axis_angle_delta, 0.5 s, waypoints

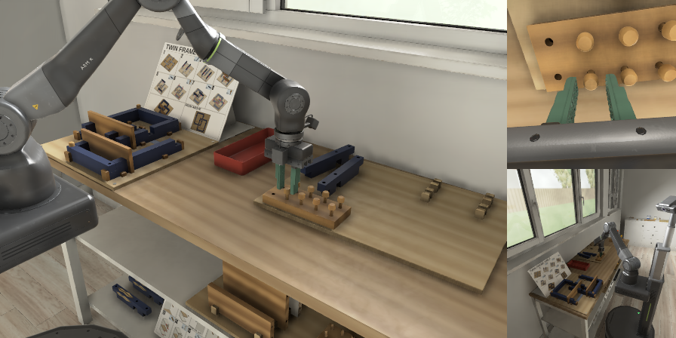R 517 -420 71, 0 -1 -100, 0 -100 1, 30. Base. Camera -293 -989 609, 69 58 -44, 64 -77 0

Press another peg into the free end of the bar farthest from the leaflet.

position: 0.0 0.0 -0.4; gripper: 0.0
base: 0.0 0.0 0.0
